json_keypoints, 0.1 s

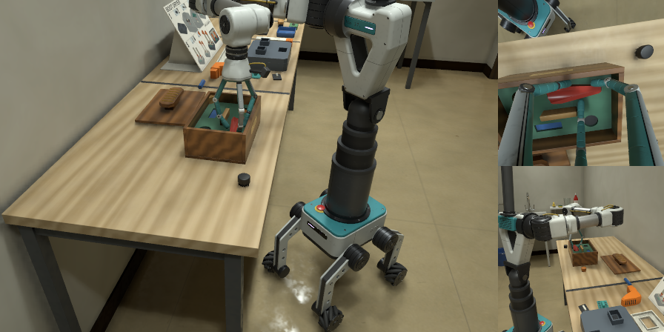R 481 -76 79, 3 4 -100, 99 13 3, 46, tips 0 -29 199, 25 15 199, -26 15 200. Base. Camera 1061 795 633, -49 -68 -55, -82 58 2
{"arm": {"points": [477.5, -81.0, 199.1, 448.2, -79.8, 78.2, 513.3, -71.5, 80.3], "thumb": [0.0, -28.9, 199.1], "index": [25.3, 14.6, 199.5], "middle": [-25.6, 14.9, 199.8]}, "base": [0.0, 0.0, 0.000]}

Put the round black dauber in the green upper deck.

{"arm": {"points": [477.9, -81.3, 205.9, 448.5, -80.0, 85.0, 513.8, -71.7, 87.2], "thumb": [0.0, -28.3, 199.4], "index": [25.1, 13.8, 198.9], "middle": [-25.9, 14.9, 199.8]}, "base": [0.0, -0.2, 0.000]}
